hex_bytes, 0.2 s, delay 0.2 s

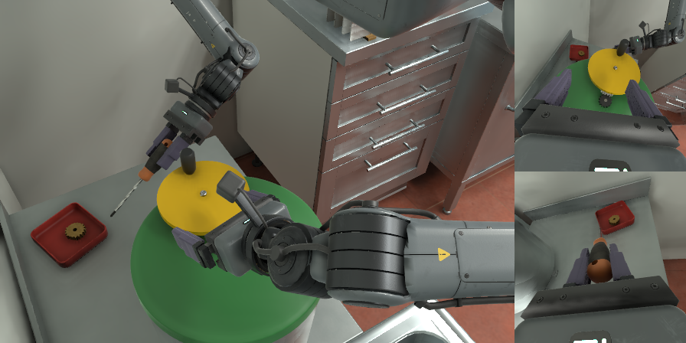R -209 792 763, -63 48 -62, -65 12 75, 33. L -61 567 431, -55 52 66, 77 -1 64, 94. Base. Camera 920, 0 74 67, 100 0 0

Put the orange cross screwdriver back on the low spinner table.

6F78AD7296EB8F37FCFBF800800800800800800000800800800
